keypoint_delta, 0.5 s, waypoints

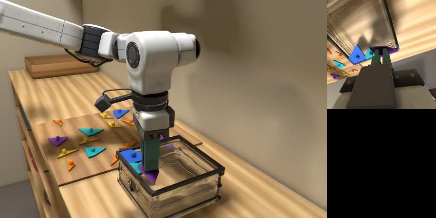R -22 317 508, 0 100 0, 31 0 -95, 11. Base. Camera 440, 1 37 93, 100 -2 0

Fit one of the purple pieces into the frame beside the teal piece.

R502509502503500489496500509 B500500500
